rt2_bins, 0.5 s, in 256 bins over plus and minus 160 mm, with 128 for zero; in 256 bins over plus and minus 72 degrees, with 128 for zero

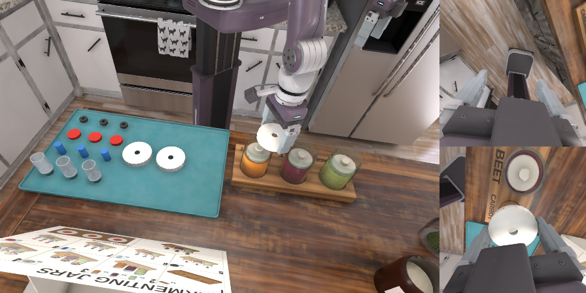R 438 -299 179, 0 0 -100, 93 -36 0, 86. L 385 152 300, 0 0 -100, 0 -100 0, 94. Base. Camera 664 -715 641, -46 45 -76, 63 77 8

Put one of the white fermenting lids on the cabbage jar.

0 193 192 132 128 128 222 46 128 128 128 128 128 128 0 128 128 128
